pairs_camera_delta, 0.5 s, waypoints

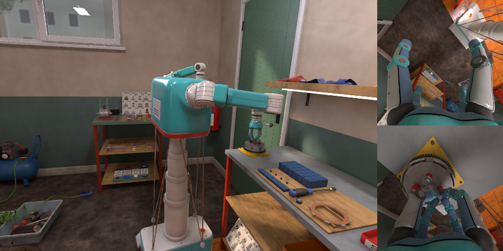R 420 89 1282, -3 97 24, -94 5 -32, 7, tips 0 -10 123, 11 0 122, 0 11 122, -11 0 122. L 84 -238 1591, -3 97 24, 36 23 -90, 126, tips 0 73 123, 73 0 123, 0 -73 123, -73 0 123. Base. Camera 482, 3 -97 -24

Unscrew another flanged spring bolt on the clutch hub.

R: position x=+1 y=+2 z=+1 rotation rx=+1.9 ry=-61.2 rz=-15.3 grip=-7 thumb thumb_x=+0 thumb_y=+13 thumb_z=-8 index index_x=-19 index_y=+0 index_z=-11 middle middle_x=+0 middle_y=-19 middle_z=-11 ring ring_x=+17 ring_y=+0 ring_z=-10 | L: position x=+1 y=+0 z=+0 | base forward=+0 left=+0 turn_left=+0.0
